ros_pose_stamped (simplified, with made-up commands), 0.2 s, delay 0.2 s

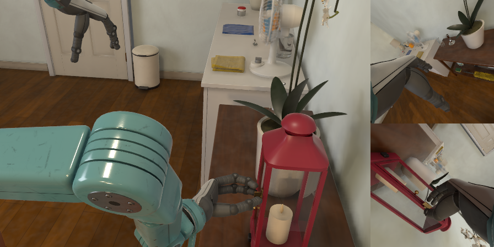R 501 -508 206, 72 -70 0, 70 72 0, 19, tips 15 30 124, 24 64 125, 6 64 125. L 467 -72 421, 0 0 -100, -100 0 0, 96, tips 15 12 123, 21 -106 124, 4 -106 125. Camera -4 -759 713, 64 56 -52, 65 -76 0
right_pose: {position: {x: 0.5008, y: -0.5085, z: 0.2058}, orientation: {x: 0.267, y: 0.653, z: -0.266, w: 0.657}}
right_gripper: {position: 0.0188}
right_thumb: {thumb_x: 0.0150, thumb_y: 0.0302, thumb_z: 0.1235}
right_index: {index_x: 0.0238, index_y: 0.0637, index_z: 0.1247}
right_middle: {middle_x: 0.0061, middle_y: 0.0643, middle_z: 0.1246}
left_pose: {position: {x: 0.4673, y: -0.0719, z: 0.4207}, orientation: {x: 0.707, y: -0.707, z: 0.000, w: 0.000}}
left_gripper: {position: 0.0960}
left_thumb: {thumb_x: 0.0152, thumb_y: 0.0120, thumb_z: 0.1231}
left_index: {index_x: 0.0212, index_y: -0.1057, index_z: 0.1242}
left_middle: {middle_x: 0.0041, middle_y: -0.1062, middle_z: 0.1253}

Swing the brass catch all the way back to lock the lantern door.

right_pose: {position: {x: 0.4995, y: -0.5071, z: 0.2060}, orientation: {x: 0.268, y: 0.653, z: -0.267, w: 0.657}}
right_gripper: {position: 0.0120}
right_thumb: {thumb_x: 0.0151, thumb_y: 0.0335, thumb_z: 0.1244}
right_index: {index_x: 0.0238, index_y: 0.0603, index_z: 0.1254}
right_middle: {middle_x: 0.0061, middle_y: 0.0602, middle_z: 0.1253}
